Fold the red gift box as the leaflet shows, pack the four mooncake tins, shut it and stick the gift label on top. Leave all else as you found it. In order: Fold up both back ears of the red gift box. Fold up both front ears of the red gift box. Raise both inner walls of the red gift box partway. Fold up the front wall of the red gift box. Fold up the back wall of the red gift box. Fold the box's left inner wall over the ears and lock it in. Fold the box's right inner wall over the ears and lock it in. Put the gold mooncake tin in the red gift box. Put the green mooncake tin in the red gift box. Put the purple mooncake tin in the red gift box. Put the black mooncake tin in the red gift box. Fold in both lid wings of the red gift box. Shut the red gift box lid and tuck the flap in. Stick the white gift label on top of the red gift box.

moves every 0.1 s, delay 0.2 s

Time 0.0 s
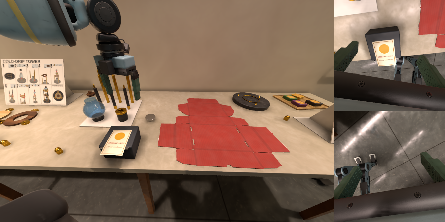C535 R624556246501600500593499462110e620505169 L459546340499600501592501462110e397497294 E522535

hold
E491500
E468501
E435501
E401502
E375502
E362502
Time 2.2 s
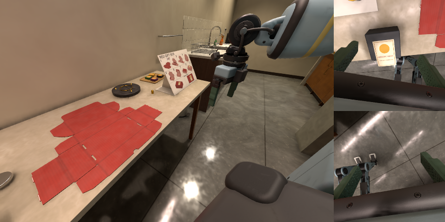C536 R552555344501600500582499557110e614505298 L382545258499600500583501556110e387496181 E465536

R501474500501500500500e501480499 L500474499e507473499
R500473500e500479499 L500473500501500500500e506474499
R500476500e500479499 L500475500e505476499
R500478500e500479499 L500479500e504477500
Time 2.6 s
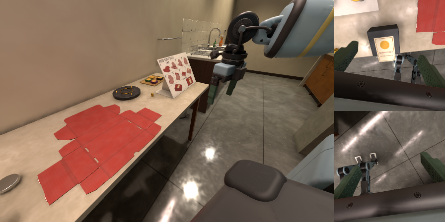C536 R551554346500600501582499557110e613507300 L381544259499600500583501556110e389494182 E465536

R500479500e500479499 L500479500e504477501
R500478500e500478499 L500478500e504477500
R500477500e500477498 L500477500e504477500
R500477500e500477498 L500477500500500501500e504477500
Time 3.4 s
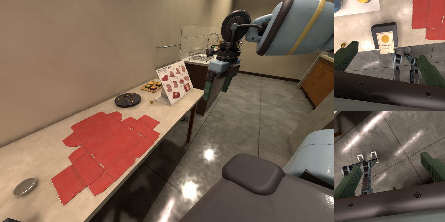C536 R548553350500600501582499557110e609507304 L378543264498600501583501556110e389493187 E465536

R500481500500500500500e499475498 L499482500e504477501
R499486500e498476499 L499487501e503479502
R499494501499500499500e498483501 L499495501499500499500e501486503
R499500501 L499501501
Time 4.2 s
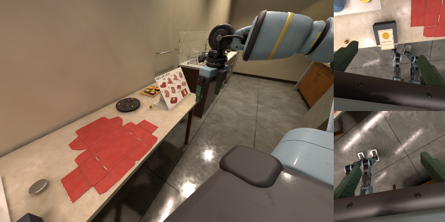C536 R543560356501600500582499557110e604508309 L374550270499600500583501556110e387495194 E465536

B502499501
B509495505
R500500501 B522489513
B535483521
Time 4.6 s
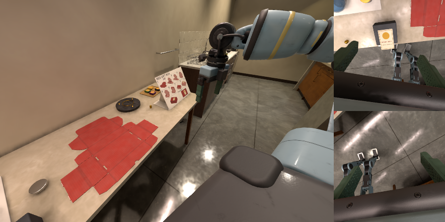C536 R543559356501600500582499557110e604508309 L374549270499600500583501556110e387495194 E465536

B546478527
B552475530
B553475531
B549477528
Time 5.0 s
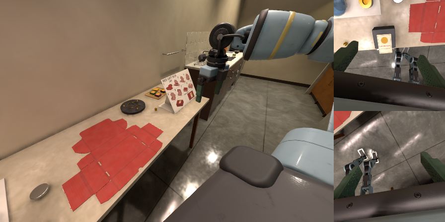C536 R543559356501600501582499557110e604508309 L374549270499600500583501556110e387495194 E465536

B542480524
B531485518
B518491511
hold
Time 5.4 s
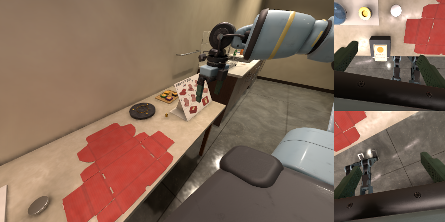C536 R544559356501600500582499557110e605508308 L374549270499600500583501556110e387495193 E465536

hold
hold
hold
hold
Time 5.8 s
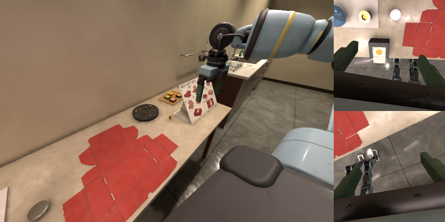C536 R544559356501600500582499557110e605508308 L374549270499600500583501556110e387495193 E465536

hold
hold
hold
L500500500 E507501
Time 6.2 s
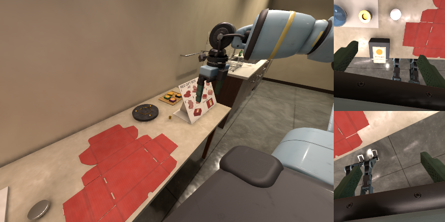C536 R544559356501600500582499557110e605508309 L374549270499600500583501556110e387495194 E465536

E529505
E561510
R500500500 E592516
E608518
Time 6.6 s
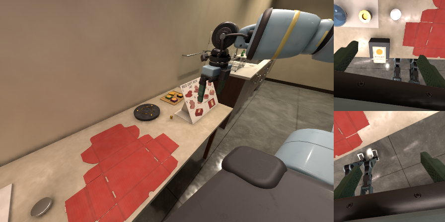C536 R548559355501600500584499554110e607508305 L375549274499600500584501554110e386495198 E467536

E605518
E582514
hold
hold
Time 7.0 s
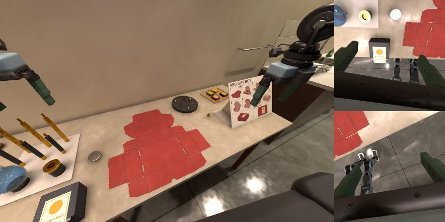C540 R594557325501600500599499516110e629506256 L404547320499600501599501516110e383494245 E490540

hold
hold
hold
hold
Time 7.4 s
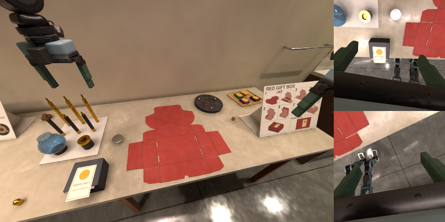C542 R609557308501600500600499499110e632506234 L420547334499600501600501499110e388493264 E500542

hold
R494507500502506512460 L474508495500495506460e488505493
R487513501504512524460 L449515490501491512460e480507486
R484515502504514529460 L439517485501490514460
R484512505504514529460 L440514482500490513460
R484510508503514529460 L441512478499491512460
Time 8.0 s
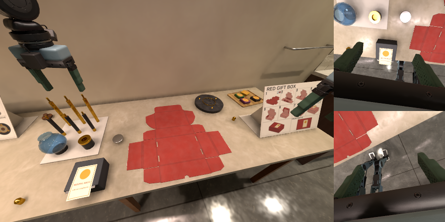C542 R607559308489599502599511493100e636513231 L413549333493600501600507504093e383495261 E500542

R483509510502514529460 L442510475499492511460
R483507511501514529460 L444509472499494510460
R484505512501514529465 L446508468499494509472
R486502514500514529500 L449507466500495506500
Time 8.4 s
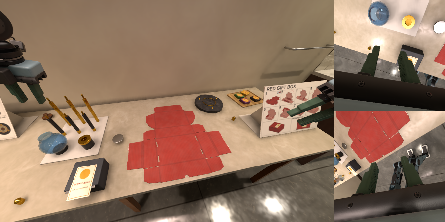C542 R599565311447583516579556474035e642532227 L384555324473596499595526519028e374498252 E500542

R487500516499514529500 L452507465500496504500
R488498517498514529500 L460507468502498501500
R490496519496514529500 L469506474503500498500
R492493521495515528500 L479504482505501496500
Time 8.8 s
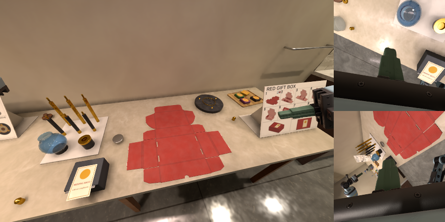C542 R593566317422554531541583461000e643549224 L362559310465594496590535526000e363506237 E500542

R494491523493516527500 L486501488506502495500e487531477
R495492524492515527500 L491497492507503494500e493519479
R497493526491515527500 L495492494507504494500e498506479
R498496527490514527500 L497488493507504495500e500502480
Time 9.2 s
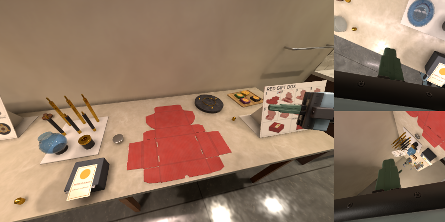C542 R590564326415521547495587451000e643558223 L352561301470595503592528527000e355521225 E500542

R498498527489513527500 L497485491508503495500
R497502529488513527500 L496483489509504494500
R496506531486512526500 L496482487509504493500
R494510533484511526500 L496486486510504491500
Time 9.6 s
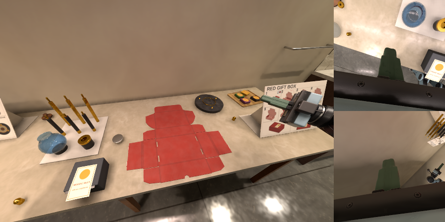C542 R589562337423496564452569446000e640568226 L350556298479596516595517525000e354523215 E500542

R492512534483510525500 L497491486512505490500
R489516535482509525500 L498498488513505489500
R488518535480508524500 L501505492513506487500
R485521535479507522500 L505513498514507486500
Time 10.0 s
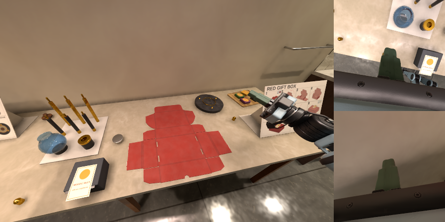C542 R586566351439485578422531445000e636579233 L348550292492595531598501519000e356523202 E500542

R484522533479506520500 L509519505514508485500
R483523530479504519500 L517526514513510484500
R483522526479503517500 L524530522512513484500
R483521523480502515500 L531532530511515486500
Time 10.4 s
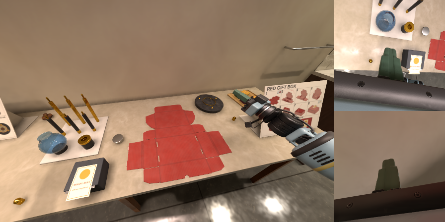C542 R580575366453490588413488452000e631582245 L350555291515586549597479507000e358528191 E500542

R483521521480502514500 L536532535509515487500
R483520519480502514500 L541529537507515489500
R483519517481502513500 L543525536506515492500
R483520514481502511500 L545521536505515494500
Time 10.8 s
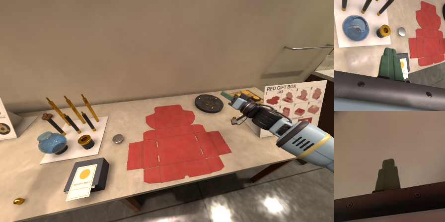C542 R573584376457505590419454464000e628576257 L363569303544571556589459482000e354537197 E500542

R483520513480503511500 L547519535504515495500
R485518512481504510500 L548518534502515496500
R486517510481505508500e488479521 L548518533502515498500
R489516507481506506500e488478520 L550517531502515499500
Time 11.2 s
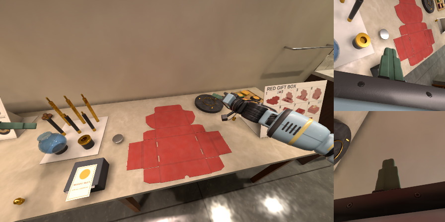C542 R566592383458522588429432483000e624567268 L382578318563561548578452460000e351543215 E500542

R491515505481507504500e487477519 L550516529502515500500
R494514503480508503500e487477518 L551515527501515502500
R495512502479509502500 L553513525502515504500e515511550
R497513499477511501500 L554513523502516507500e520508552
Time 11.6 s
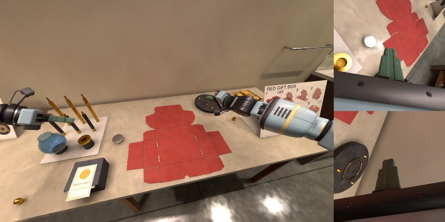C542 R562599387463541583437423509000e619558276 L403586332573559534565452442000e353549237 E500542

R499510496477512500500 L554512521502516509500e524505552
R500510492477512499500 L555514518501517512500e529504553
R502508489477511498500 L554515515501518515500e534500552
R503502486477512497500 L551513512502520519500e539493550
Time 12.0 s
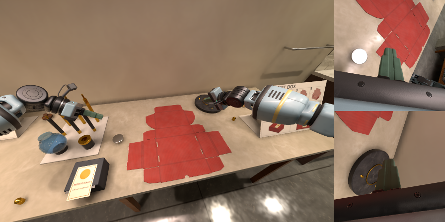C542 R560603387473565571443430543000e613550283 L427592342574565517554459427000e361554260 E500542

R503502483477512497500 L545513509503520523500
R504501481478512496500 L537511505504519525500
R505499480478513496500 L529509502504519526500
R506495478478513495500 L520506501505518526500
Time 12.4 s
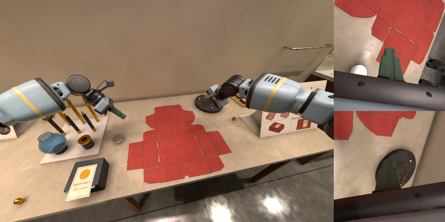C542 R561605382485584552451448569000e606545288 L446597347560580502541471414000e378551281 E500542

R506493475478513494500 L514505501505517527500
R507490474478514494500 L508503501505516527500e537479519
R507493475480513494500 L504504500504515526500e533481514
R505513484487508496500 L501519500503509516500e521497509
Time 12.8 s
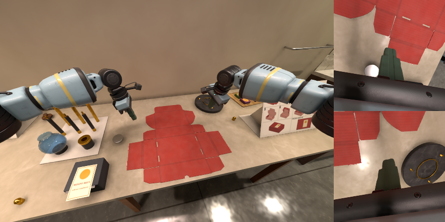C542 R563604371498598520466480592000e599541292 L458601348520598496521492403000e395545293 E500542

R502535495 L501537499501503506500
R499547500 L499547500
R499546501e495521502 L500547500
R500546500e493521502 L500546499
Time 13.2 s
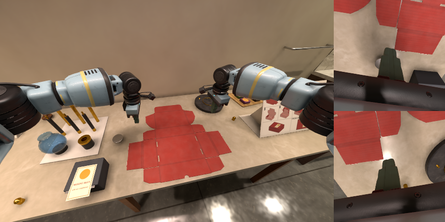C542 R565609364505600501478501598000e594543295 L459609348495600499508500400000e405543298 E500542

R500543500e492521502 L501542499
R500528500 L500527500
R500509501 L500510500
hold
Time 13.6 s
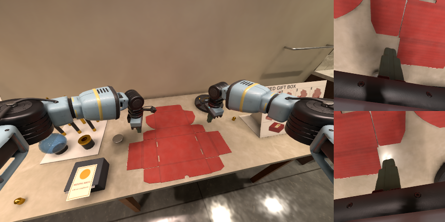C542 R565628364505600501477501597000e591553296 L459628348494600499508499400000e407553299 E500542

hold
hold
hold
R501508501500500500524 L498507502500500500524
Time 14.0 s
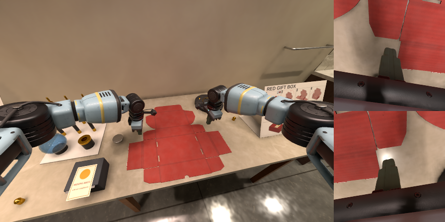C542 R565631365505600501477500597000e590554296 L459631348495600499508500400000e408555299 E500542

R502517501 L496514502
R502522502 L495518502
R502520503 L495516503
R502519503 L495517503
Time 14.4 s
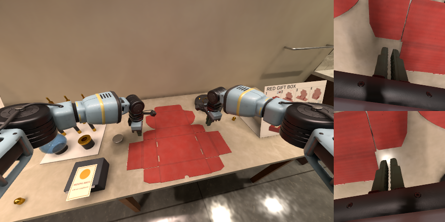C542 R565633365505600501478500597006e589556296 L458633349495600499509499400008e408557298 E500542

R502519501 L496516503
R501512501 L498509502
L499503500
hold
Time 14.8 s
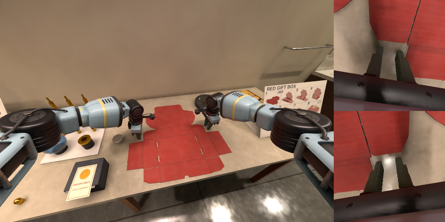C542 R566643366505600501477500597024e586562296 L456641350495600499508499400024e409561298 E500542

hold
L500503501
L500505501
hold
hold
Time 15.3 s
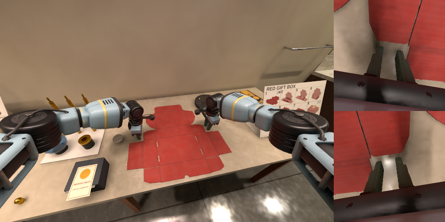C542 R566643366505600501477500597024e586562297 L456641350495600499508500400024e409561298 E500542

R496504500 L505504501e505499502
R492503499 L511503502e510499503
R487502498 L516503503500500499500e513501504
R485501498501500501500 L518502502
R490499499504500502500 L513500501504501499500
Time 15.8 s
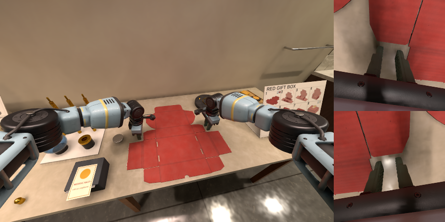C542 R566643366506600501478500597024e585562297 L456641350494600500509500400024e410560299 E500542

R491497499509499503500 L511498500509502500500
R490495498512498504500 L512496500512502500500
R490494498512499504500e524488492 L512495500513501499500
R489494497508505505500 L513494499510496497500
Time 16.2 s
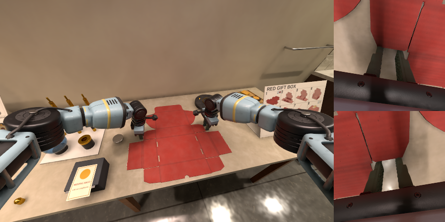C542 R564642365506600505479496598024e590560295 L459641351492600503509504401024e411559299 E500542

R487496497503510506500 L512495499505491496500
R488498497501507505500 L511497500502493496500
R488500498500502504500
L511499500500500496500
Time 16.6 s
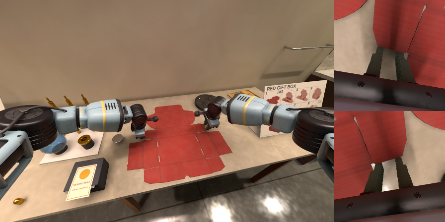C542 R564640365505598520487481597024e597556293 L460639350489598518516520403024e408558298 E500542

hold
hold
R485496498497500509500 L513495501500500491500
R482490497493499514500 L516489501498500485500
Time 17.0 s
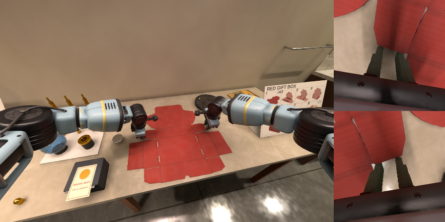C542 R564639365505598520489481597024e597556293 L460639350490598518519519404024e408558298 E500542

R478483497490498514500 L520482502495501482500
R474481496488497512500 L525479503493503483500e499497500
R465485495488495509500 L534483505492504488500
R461492494490495504500 L540489507492505493500
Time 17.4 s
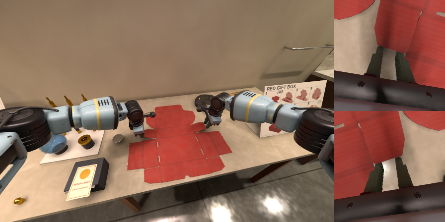C542 R562635365494599512490487599024e598556293 L461634351503599514521513403024e404557297 E500542

R462495494494497503500 L541494507495503495500
R462499493497499504500e482500506 L539499506499501495500
R464508493499500505500 L536509505501500495500
R467516494500500504500 L532517506501500496500
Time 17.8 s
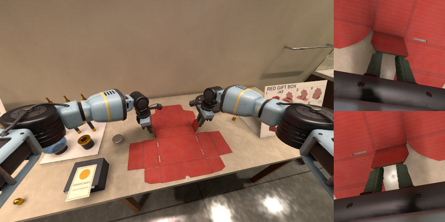C542 R547630362485599498485500599024e588557296 L477629353515599502516500401024e414558300 E500542

R477523496500500499500 L524524504500500501500
R486523498501500494500 L515523503500500506500e532507502
R494515499501500495500 L506514501500500505500
L501504501500500502500
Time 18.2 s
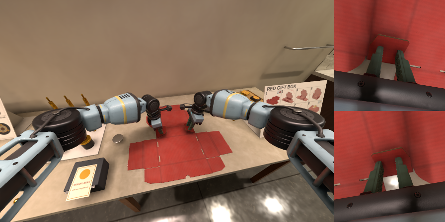C542 R534636360481598497484500599024e581560298 L490635355519598502515499401024e426563301 E500542

L499501500
hold
hold
hold
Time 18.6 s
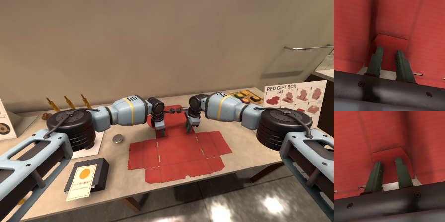C542 R532640360486599498484500599024e578562299 L492639355514599502515500401024e432564301 E500542

R505480496 L496479494500500499500
R511459491500500501500e528474497 L492459488
R517450486e536468493 L489451482500500499500
R520460479e537475489 L488460474
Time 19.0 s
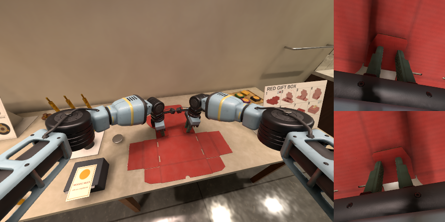C542 R533637359486599498484500599024e580560298 L491636354515599502515500401024e429562301 E500542

R527480472500499498500e540484485 L483479465499501502500
R533499465500498496500e542491481 L480498457499502504500
R535511461500498495500e540496479 L479510451499502505500
R535512462501498495500e536497478 L480512451499502506500
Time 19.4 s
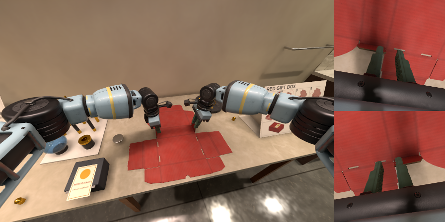C542 R541621352486599499484499599024e596549294 L486620344515599503515500401024e414552301 E500542

R535513461501498494500e534498476 L480512451498502506500
R535513461500498494500e531499475 L480513451498502506500
R534513461500499494500e529500474 L479513451498502506500
R534513461501499494500e528500473 L479513452499502506500
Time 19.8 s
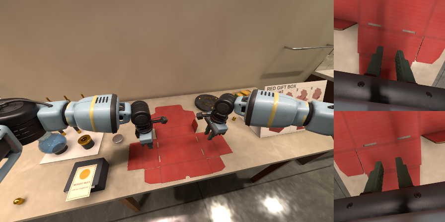C542 R556625334494600500481499598024e612547284 L477624323507600501512501401024e403551297 E500542

R534514461501498494500 L479514452499501506500
R532511465500498495500 L481511455498501505500
R520507478500499497500 L488506472499501503500e494500496
R507503492 L496503490
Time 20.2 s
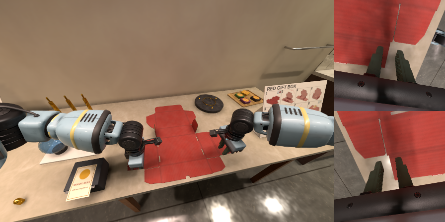C542 R569630319501600501479499598024e625548272 L469629305499600501510501400024e396553294 E500542

hold
hold
R500510500 L502510501
R500520500 L503519501
